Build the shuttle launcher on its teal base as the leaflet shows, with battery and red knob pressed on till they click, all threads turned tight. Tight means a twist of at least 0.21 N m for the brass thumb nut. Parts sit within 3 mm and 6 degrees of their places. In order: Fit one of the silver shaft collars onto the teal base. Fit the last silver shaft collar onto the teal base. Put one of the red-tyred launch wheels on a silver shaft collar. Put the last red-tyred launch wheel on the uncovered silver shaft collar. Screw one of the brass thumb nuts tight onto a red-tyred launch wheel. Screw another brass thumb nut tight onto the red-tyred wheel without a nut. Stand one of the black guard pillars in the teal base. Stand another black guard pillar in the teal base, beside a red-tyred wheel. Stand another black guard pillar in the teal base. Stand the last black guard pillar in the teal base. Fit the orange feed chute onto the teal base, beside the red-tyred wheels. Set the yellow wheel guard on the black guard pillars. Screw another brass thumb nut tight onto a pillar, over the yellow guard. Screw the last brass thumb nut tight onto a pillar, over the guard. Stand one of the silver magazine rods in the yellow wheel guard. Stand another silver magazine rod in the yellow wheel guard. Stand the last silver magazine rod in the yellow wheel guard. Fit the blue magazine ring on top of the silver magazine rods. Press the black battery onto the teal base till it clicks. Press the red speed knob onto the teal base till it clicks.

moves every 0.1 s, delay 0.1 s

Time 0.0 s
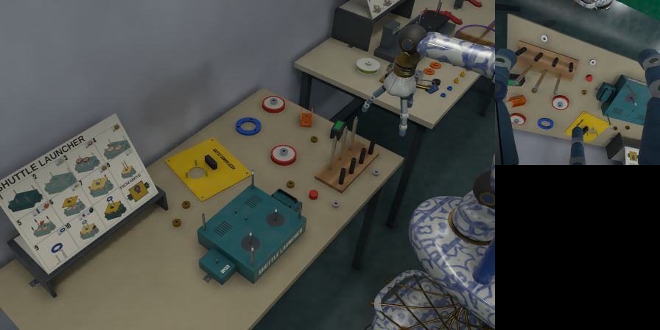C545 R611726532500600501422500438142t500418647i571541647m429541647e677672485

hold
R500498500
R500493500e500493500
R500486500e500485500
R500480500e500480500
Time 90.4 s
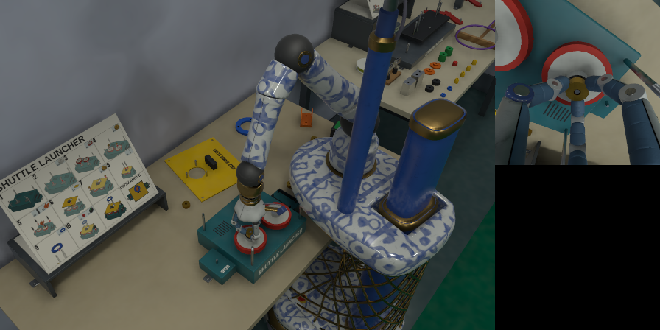C545 R503790471500600500428500431022t500481647i516509646m483510647e531658503

R500500501500554500500
R500500500501554500500
R501500500501554500500
R501500500500553500500
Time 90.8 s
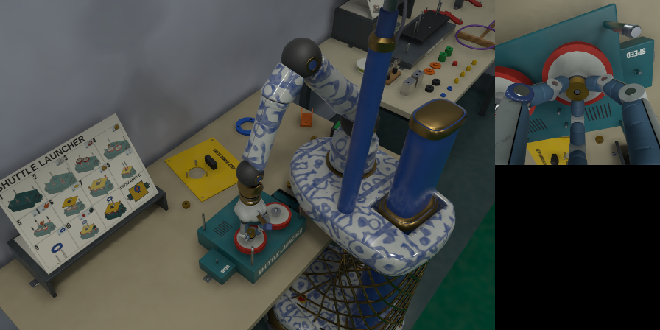C545 R503790471500600500400500507022t500481647i516509646m483510647e535657497

R501500500500553500500
R500500501501553500500
R500500500501553500500
R501500500501554500500
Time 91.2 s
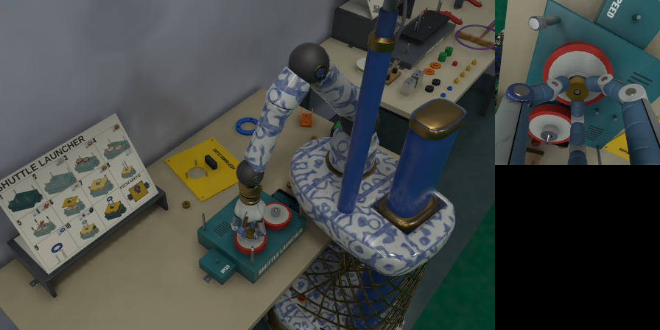C545 R503790471500600500446500584022t500481647i516509646m483510647e539657489

R501500500501554501500
R501500500501553501500
R500500500500554500500
R500500500500554500500
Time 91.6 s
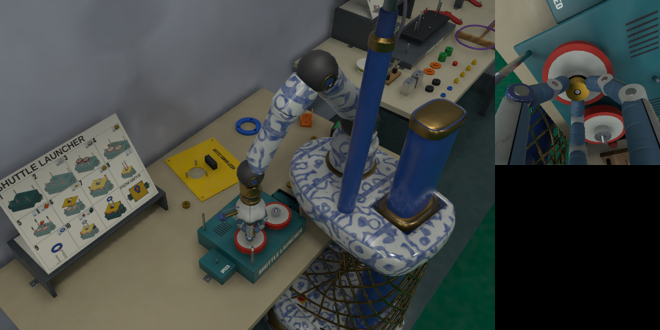C545 R503790471500600500516500599022t500481647i516509647m483510647e543657484

R500500500501553500500
R500500500501553500500e508504486
R500500500501554500500
R500500500501550500500
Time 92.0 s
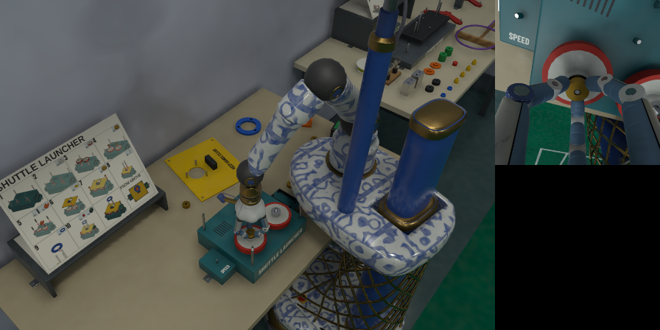C545 R503790471500600500584500554022t500481647i516509647m483510647e547659477

R500500500500530501500e504502494
R500500500500510500500
hold
Rt500508497i491494495m509492496
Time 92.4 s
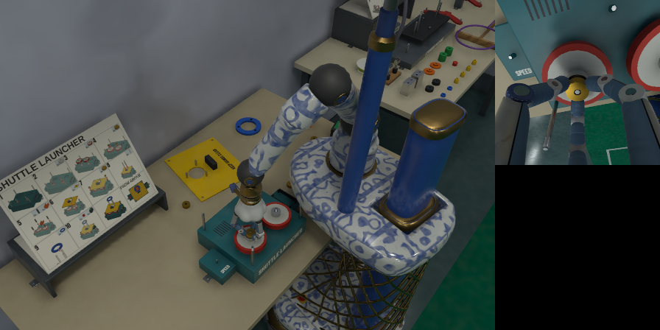C545 R503790471500600500600500508022t500481647i516510647m483510647e549660474

R500500500500499501500t500505498i494496497m505495497
R500500500500498500500t500502499i498499499m502498499
R500500500500494500500t500499500i501500500m500501500
R500500500500475500500t500499500i501501500m499501500e498499502
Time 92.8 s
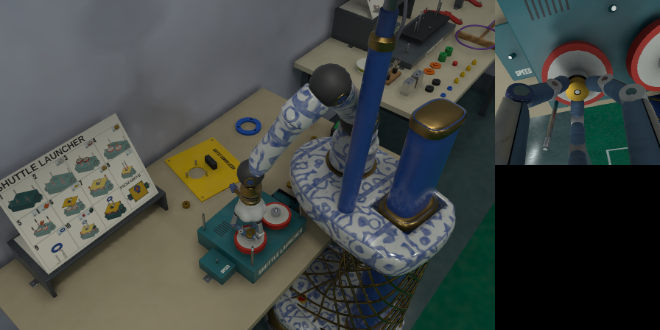C545 R503790471500600500600500509023t500480647i517510647m483510647e549660474

R500500500500455500500t500498500i501500500m499501500
R500500500500447500500t500498500i502501500m498501500
R500500500499445500500t500495500i505502500m496503500
R501500500499445500500
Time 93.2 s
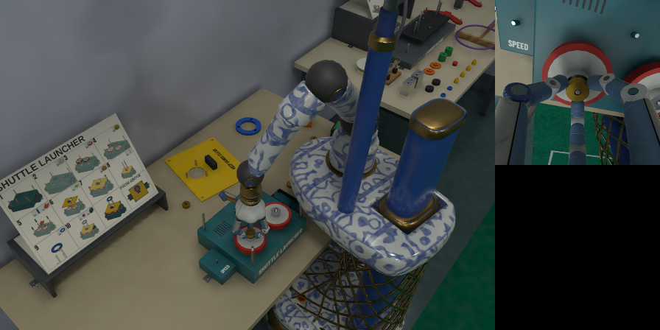C545 R503790471500600501578500563027t500478647i519511647m481511647e546658477

R500500500499445500500
R500499501500446500500
R500499501500446500500m499500499
R501500500499446500500
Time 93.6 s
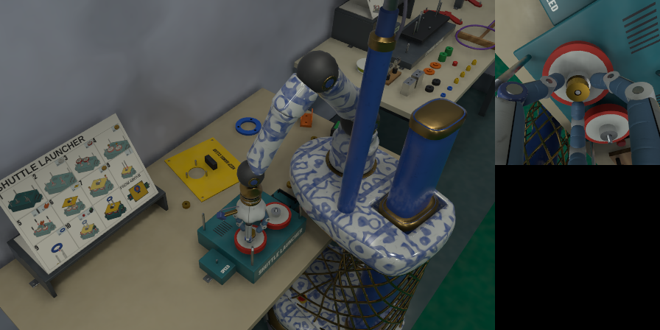C545 R503790471499600500504500600036t500474647i523513647m478514647e542657484

R500500500499446499500
R500500500500445499500
R500500500499446500500
R500499500499446500500
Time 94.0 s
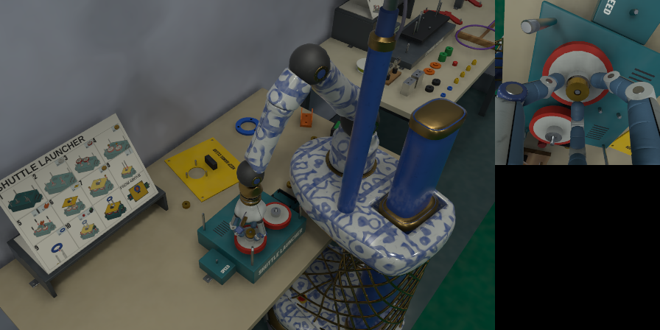C545 R503790471500600500427500569037t500474647i523513647m477513646e538656491

R500499501500446500500
R500500500500446499500
R500500500500446499500
R500500500499445500500
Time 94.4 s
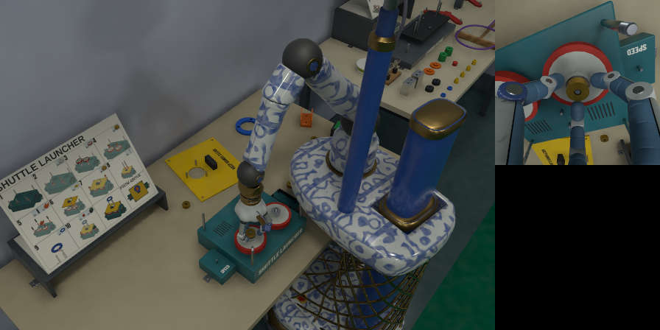C545 R504790471500600500400500492037t500474647i523513647m477513646e534657497

R501500500499445500500
R500500500500445499500
R500500500500446499500
R500500500499446500500
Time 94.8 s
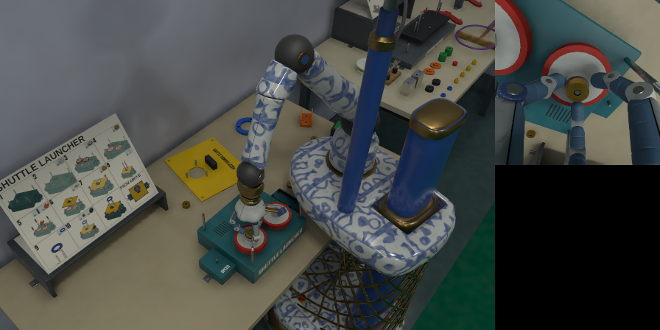C545 R504790471500600500441501419037t500474647i523513647m477513646e530658504

R500499500499446500500
R500500500500446500500
R500500500500446500500
R501500500499445500500
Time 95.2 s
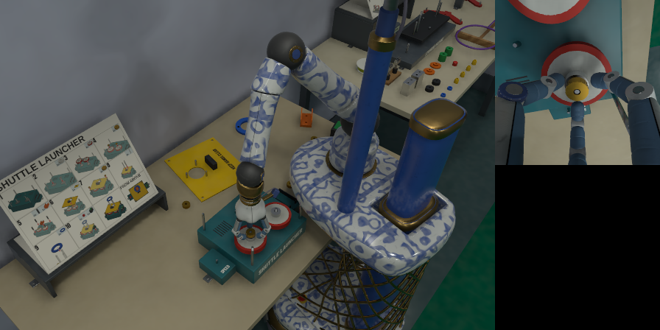C545 R503790471500600501521501402037t500474647i523513647m477513646e525661511

R500500500499446500500
R500500500500446500500
R500500500500446500500
R501500501500446500500
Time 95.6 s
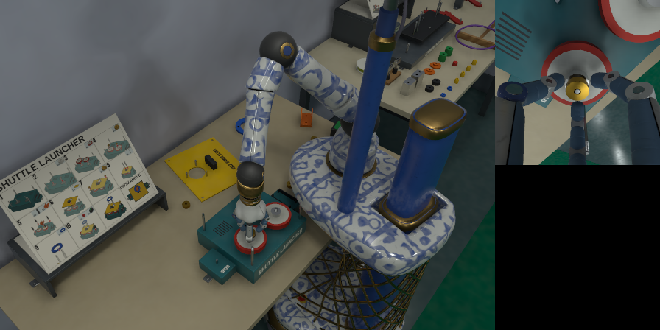C545 R503790471500600501588501452037t500474647i523513647m477513646e521664519

R500499500499445500500
R500499500499445500500
R500500501500446500500
R501501500500446500500e491516517
